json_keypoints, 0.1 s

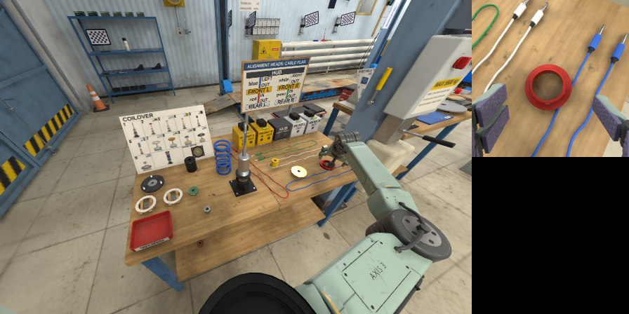R 965 -274 77, 55 -16 -82, -37 -93 -7, 96. Base. Head 17 41. Camera 237 25 623, 72 22 -66, 30 -96 0
{"arm": {"points": [898.7, -254.7, 175.0, 986.7, -220.0, 81.2, 943.6, -327.3, 72.8]}, "base": [0.0, 0.0, 0.000], "head": [0.300, 0.714]}

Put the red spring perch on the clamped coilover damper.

{"arm": {"points": [906.2, -255.5, 167.0, 994.3, -220.8, 73.2, 951.2, -328.1, 64.7]}, "base": [0.0, -0.3, 0.000], "head": [0.297, 0.714]}
